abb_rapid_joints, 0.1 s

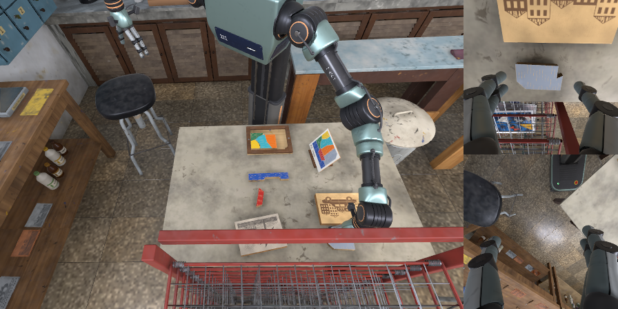R joints 2 125 127 -60 72 122, 368 -363 426, 0 0 -100, 0 100 0, 126, tips 0 -75 146, 12 74 147, -12 74 147. L joints 7 56 52 59 -75 -85, 365 688 60, 0 0 -100, -61 79 0, 109, tips 0 63 146, 12 -62 147, -12 -62 147. Torso joints 932. Base. Camera 785 556 968, -40 -39 -83, -65 76 -5
T_ROB_R: MoveAbsJ [2.3,124.5,127.2,-59.9,71.9,121.6], vmax, fine, tool0;
T_ROB_R: g_MoveTo 126.1;
T_ROB_R: Set_thumb [0.0,-74.9,145.6];
T_ROB_R: Set_index [11.5,73.6,146.7];
T_ROB_R: Set_middle [-11.5,73.6,146.7];
T_ROB_L: MoveAbsJ [6.8,56.4,51.6,58.7,-75.4,-84.8], vmax, fine, tool0;
T_ROB_L: g_MoveTo 108.5;
T_ROB_L: Set_thumb [0.0,63.4,145.6];
T_ROB_L: Set_index [11.5,-62.2,146.9];
T_ROB_L: Set_middle [-11.5,-62.2,146.9];
Set_torso [932.1];
Set_base [0.0,0.0,0.0];

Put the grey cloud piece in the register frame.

T_ROB_L: MoveAbsJ [6.4,56.6,51.9,59.0,-75.4,-84.6], vmax, fine, tool0;
T_ROB_L: Set_thumb [0.0,63.5,145.6];
T_ROB_L: Set_index [11.5,-62.5,146.8];
T_ROB_L: Set_middle [-11.5,-62.5,146.9];
Set_base [0.0,0.2,0.0];
